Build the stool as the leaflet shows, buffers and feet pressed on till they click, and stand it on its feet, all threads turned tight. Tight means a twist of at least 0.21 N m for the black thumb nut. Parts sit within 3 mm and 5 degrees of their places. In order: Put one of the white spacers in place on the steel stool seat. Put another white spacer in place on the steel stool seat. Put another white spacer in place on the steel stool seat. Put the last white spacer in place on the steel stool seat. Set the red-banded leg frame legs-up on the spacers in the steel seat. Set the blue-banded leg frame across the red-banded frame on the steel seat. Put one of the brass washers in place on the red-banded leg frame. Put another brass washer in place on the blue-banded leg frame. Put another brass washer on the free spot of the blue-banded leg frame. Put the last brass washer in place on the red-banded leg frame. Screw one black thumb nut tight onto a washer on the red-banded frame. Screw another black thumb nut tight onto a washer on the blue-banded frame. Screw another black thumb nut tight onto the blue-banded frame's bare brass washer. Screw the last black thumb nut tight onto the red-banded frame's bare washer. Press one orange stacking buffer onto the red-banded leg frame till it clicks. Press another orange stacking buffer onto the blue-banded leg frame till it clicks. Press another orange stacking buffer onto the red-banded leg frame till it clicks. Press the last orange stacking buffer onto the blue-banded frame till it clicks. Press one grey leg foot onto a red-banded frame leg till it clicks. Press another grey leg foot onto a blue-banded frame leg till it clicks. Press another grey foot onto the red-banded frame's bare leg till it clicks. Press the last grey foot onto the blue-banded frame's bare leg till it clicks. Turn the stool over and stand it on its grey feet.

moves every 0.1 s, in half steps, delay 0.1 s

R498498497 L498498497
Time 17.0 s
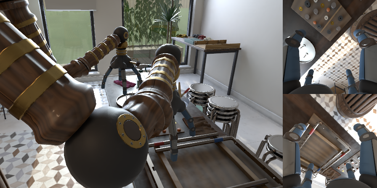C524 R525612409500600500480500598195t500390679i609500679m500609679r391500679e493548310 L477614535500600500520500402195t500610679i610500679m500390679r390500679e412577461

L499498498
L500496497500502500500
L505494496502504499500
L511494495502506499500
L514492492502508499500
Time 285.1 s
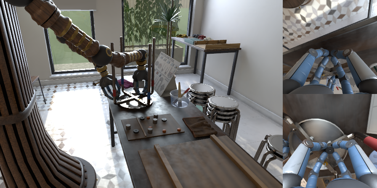C524 R504658611501600500583499444036t500472678i528499677m501528678r473500677e452568522 L457666608538592495446527580016t500518679i518500679m501482679r482500679e352566671

R499498498500402500500m499504501e518482502 Lm501498502
R499498496500402500500 Lm500498502
R499498496498402501500
R499498498500402500500
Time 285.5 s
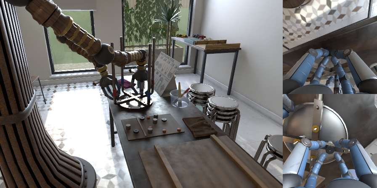C524 R504658611500600500599500517048t500467678i534500679m500534679r466500679e455566521 L457666608538592494446527580015t500518679i518500679m500482679r482500679e352566671

R499498498501402502500
R498498497500402503500
R498498497500402500500
R500498497500404500500e514484499
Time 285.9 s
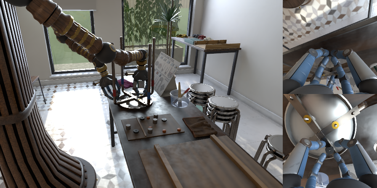C524 R504658611500600500551500586047t500467678i534500679m500534679r466500679e458564520 L457666608538592494446527580015t500518679i518500679m500482679r482500679e352566671

R500498497500404500500 Lm500497501
R499496498500402500500
R496498498500404500500
R500498497500406500500
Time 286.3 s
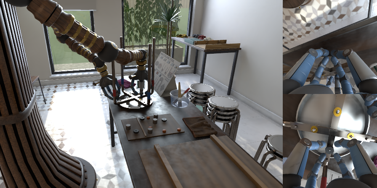C524 R504658611501600500488500599047t500467678i534500679m500534679r466500679e461562519 L457666608538592494446527580016t500518679i518500679m500482679r482500679e352566671

R500498497500406500500 Lm500498501
R498498497501408502500e514482505
R498498497500408500500
R500496497500406500500
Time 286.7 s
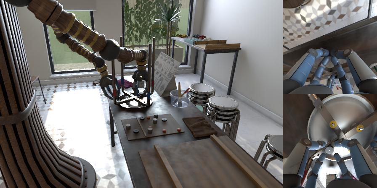C524 R505658611500600500425500566047t500467678i534500679m500534679r466500679e463560519 L457666608538592495446527580016t500518679i518500679m500482679r482500679e352566671

R499498498500406500500
R498498497500408500500
R498498497500408500500
R499498498500406500500 Lm499498501
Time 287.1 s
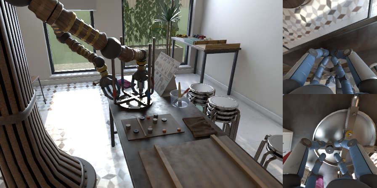C524 R504658611500600500400500499047t500467678i534500679m500534679r466500679e465558519 L457666608538592495446527580016t500518679i518500679m500482679r482500679e352566671

R499498498500406500500e511480509
R499498498501406502500e523464508
R500496497501416502500e525456511
R500496497500452500500
